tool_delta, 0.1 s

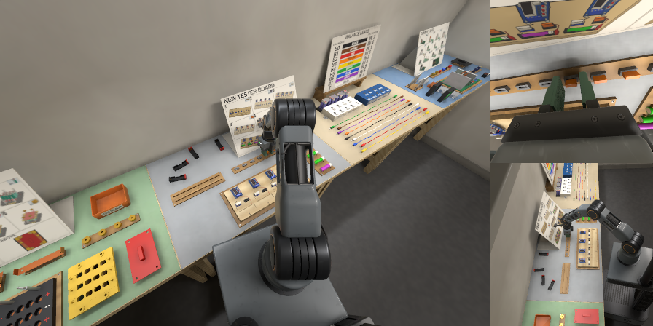R 114 713 618, 0 100 1, 86 0 52, 28. Base. Head -19 53. Camera 746, 0 80 61, 100 0 0

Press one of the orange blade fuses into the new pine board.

R500500504500500500500
